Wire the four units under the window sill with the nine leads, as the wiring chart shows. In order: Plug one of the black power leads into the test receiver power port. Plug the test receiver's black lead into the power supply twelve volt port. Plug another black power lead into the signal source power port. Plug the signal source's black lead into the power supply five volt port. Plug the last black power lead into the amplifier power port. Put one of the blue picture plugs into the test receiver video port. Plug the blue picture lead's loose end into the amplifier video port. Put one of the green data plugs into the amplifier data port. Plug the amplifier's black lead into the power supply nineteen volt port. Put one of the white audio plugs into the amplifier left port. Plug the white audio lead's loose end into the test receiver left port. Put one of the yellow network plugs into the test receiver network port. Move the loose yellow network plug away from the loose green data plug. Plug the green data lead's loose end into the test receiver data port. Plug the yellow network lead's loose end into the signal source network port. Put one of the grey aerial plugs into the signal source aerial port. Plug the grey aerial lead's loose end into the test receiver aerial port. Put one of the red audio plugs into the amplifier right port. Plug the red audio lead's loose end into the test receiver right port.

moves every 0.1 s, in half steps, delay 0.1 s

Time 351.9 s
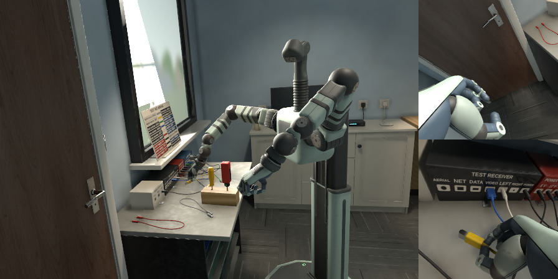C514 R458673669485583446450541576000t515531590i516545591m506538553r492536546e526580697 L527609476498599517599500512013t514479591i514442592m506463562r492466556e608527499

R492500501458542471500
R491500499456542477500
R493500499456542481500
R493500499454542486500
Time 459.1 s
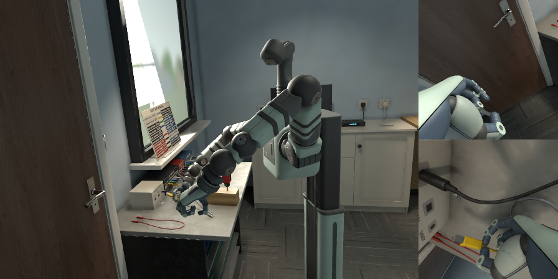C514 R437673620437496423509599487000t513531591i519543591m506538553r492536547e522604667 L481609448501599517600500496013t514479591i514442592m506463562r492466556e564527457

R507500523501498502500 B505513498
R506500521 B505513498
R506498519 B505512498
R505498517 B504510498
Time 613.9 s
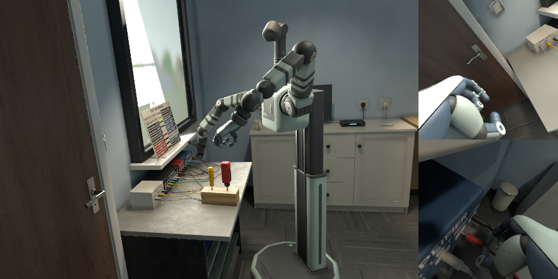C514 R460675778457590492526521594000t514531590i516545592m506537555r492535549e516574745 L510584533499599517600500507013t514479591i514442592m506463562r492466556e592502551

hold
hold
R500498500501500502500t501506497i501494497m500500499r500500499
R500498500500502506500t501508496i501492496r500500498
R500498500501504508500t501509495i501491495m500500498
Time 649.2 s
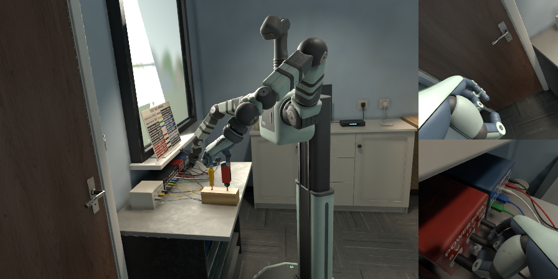C514 R445675729442581493522523595010t515524591i515557592m505537562r491534556e507576693 L500584477499599517600500508013t514479591i514442592m506463562r492466556e582502496

R509494501
R518484501i500499500
R526478500t500501500
R532476498
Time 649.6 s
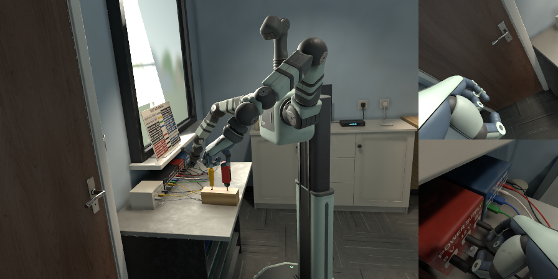C514 R447673730442581493522523595010t515524591i515556592m505537562r491534556e508574695 L500584477499599517600500508013t514479591i514442592m506463562r492466556e582502496

R538472493
R549466489
R559460487
R563456485
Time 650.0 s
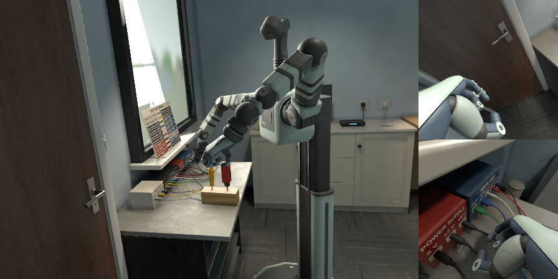C514 R456666728442582493522523595009t515524591i515555592m505537562r491534556e515566703 L500584477499599517600500508013t514479591i514442592m506463562r492466556e582502496

R559462485
R546470486
R529480491
R511492496
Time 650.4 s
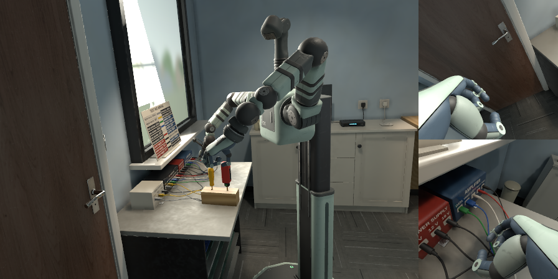C514 R468659725442581493521523595009t515524591i515555592m505537562r491534556e532563714 L501584477499599517600500508013t514479591i514442592m506463562r492466556e582502496

hold
hold
R503498501
R510488503499502503500t500498500i500501500
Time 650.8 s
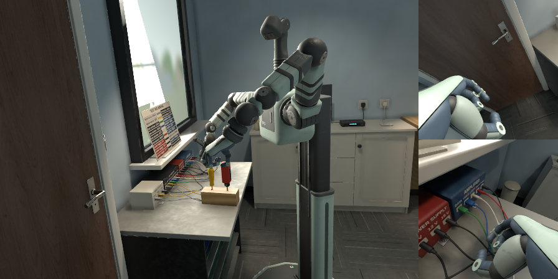C514 R468659724443582493521523595009t515524591i515555592m505537562r491534556e534564715 L500584477499599517600500508013t514479591i514442592m506463562r492466556e582502496

R518468501498500505500
R526450500496500506500t499496500i499503500
R536436503495500509500t499493500i499506499e604530517
R541430505494498511500t499491500i499509499e608528506
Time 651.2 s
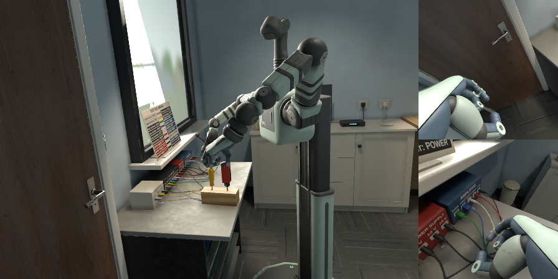C514 R473649725439578491521527594015t514520591i514558592m505537562r491534556e553569719 L500584477499599517600500508013t514479591i514442592m506463562r492466556e582502496

R544428508492498512500t497489501i499511500e607528498
R544430508491500514500t499489503i499511503e598520491
R545432510491500516500t499489507i499511507e591514485
R540440510493498514500t500489510i499511510
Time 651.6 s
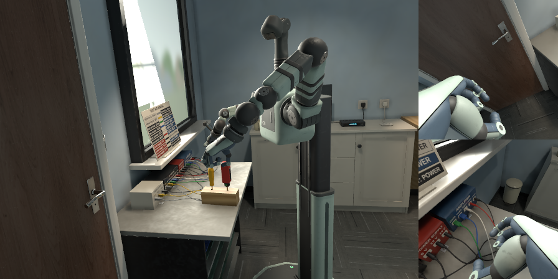C514 R483633727431571486517535592035t512507594i513572595m505537562r491534556e576574717 L500584477499599517600500508013t514479591i514442592m506463562r492466556e582502496

R533454508494498511500t502489510i500511510
R521470504495500509500t503489506i501510506
Rt502491502i501508501
Rt499494500
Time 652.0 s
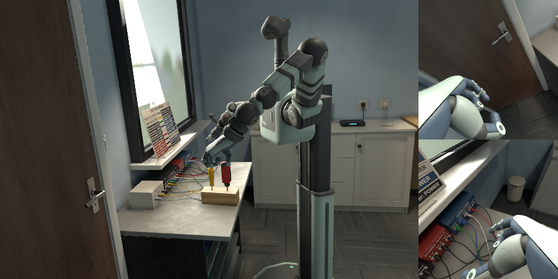C514 R487626728427566483514539591054t514495604i513586604m505537562r491534556e584575714 L500584477499599517600500508013t514479591i514442592m506463562r492466556e582503496

R500500500t498496499
hold
Ri500501500
hold
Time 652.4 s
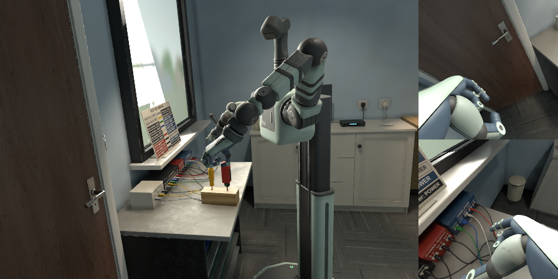C514 R487626728427566483514539591060t513490603i513588603m505537562r491534556e584575714 L500584477499599517600500508013t514479591i514442592m506463562r492466556e582503496

hold
hold
hold
hold
